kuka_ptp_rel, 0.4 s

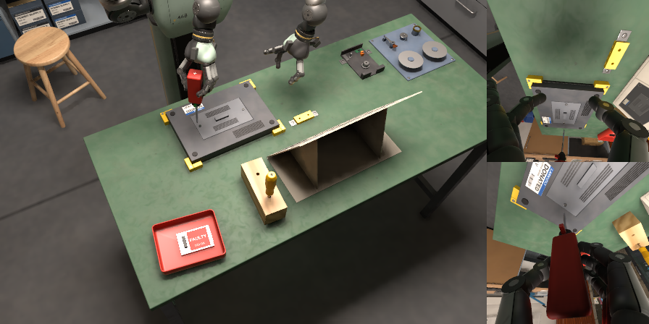R joints 154 9 -120 127 -71 28 148, 442 -139 225, 36 -38 -86, 73 68 1, 37, tips 0 -28 144, 23 23 146, 0 27 147, -23 21 146. L joints 117 60 -101 125 -73 25 -17, 436 187 135, 0 -34 -94, 100 2 -1, 66, tips 0 42 141, 23 -103 129, 0 -41 143, -23 -103 129. Torso joints 653. Base. Camera 1280 -410 1183, -47 25 -85, 45 89 1

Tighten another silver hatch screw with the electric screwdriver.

R: PTP_REL {A1 -0.38, A2 0.61, A3 -0.18, A4 0.07, A5 0.30, A6 -0.31, A7 -0.06}
R: GRIP(22.5)
L: PTP_REL {A1 -0.01, A2 -0.05, A3 0.00, A4 -0.02, A5 0.00, A6 0.00, A7 0.03}
L: GRIP(65.8)
